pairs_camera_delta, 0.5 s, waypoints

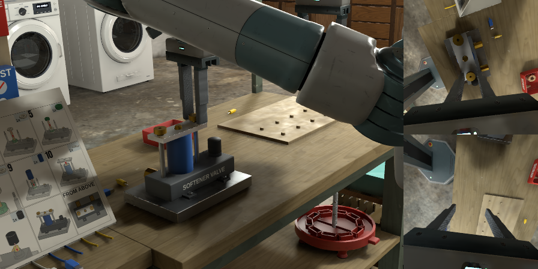R 302 -189 1428, 4 94 33, -73 -19 66, 90. L -15 -41 1232, 5 94 33, -61 -23 76, 38. Base. Camera 538, -4 -94 -32

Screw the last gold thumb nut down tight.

R: position x=+0 y=+0 z=+0 | L: position x=+0 y=+0 z=-1 rotation rx=+0.0 ry=+2.7 rz=+0.9 grip=-38 | base forward=+0 left=+0 turn_left=+0.0
